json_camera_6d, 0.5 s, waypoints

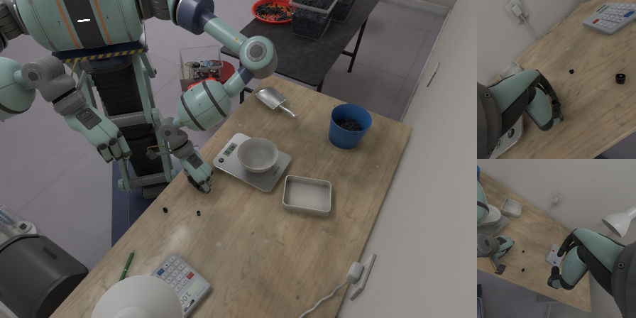R -282 -11 752, 1 61 79, 80 47 -38, 14, tips 17 26 106, 17 68 108, 6 43 74, -10 40 66. L -122 94 1024, 1 61 79, -78 -49 39, 0, tips 18 -34 106, 19 -55 108, 7 -44 64, -10 -42 57. Camera 866, -1 -61 -79
{"right": {"position": [-0.282, -0.011, 0.752], "rotation": [0.600, -0.639, 0.482, 0.800, 0.468, -0.375], "gripper": 0.014, "thumb": [0.017, 0.026, 0.106], "index": [0.017, 0.068, 0.108], "middle": [0.006, 0.043, 0.074], "ring": [-0.010, 0.040, 0.066]}, "left": {"position": [-0.122, 0.094, 1.024], "rotation": [-0.623, 0.621, -0.475, -0.782, -0.486, 0.390], "gripper": 0.000, "thumb": [0.018, -0.034, 0.106], "index": [0.019, -0.055, 0.108], "middle": [0.007, -0.044, 0.064], "ring": [-0.010, -0.042, 0.057]}}

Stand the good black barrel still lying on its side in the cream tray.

{"right": {"position": [-0.283, -0.011, 0.752], "rotation": [0.600, -0.639, 0.482, 0.800, 0.468, -0.375], "gripper": 0.014, "thumb": [0.017, 0.027, 0.106], "index": [0.017, 0.068, 0.108], "middle": [0.006, 0.043, 0.074], "ring": [-0.010, 0.040, 0.066]}, "left": {"position": [-0.033, 0.077, 0.975], "rotation": [-0.511, 0.682, -0.523, -0.860, -0.399, 0.319], "gripper": 0.000, "thumb": [0.018, -0.039, 0.105], "index": [0.020, -0.050, 0.106], "middle": [0.007, -0.044, 0.064], "ring": [-0.010, -0.042, 0.057]}}
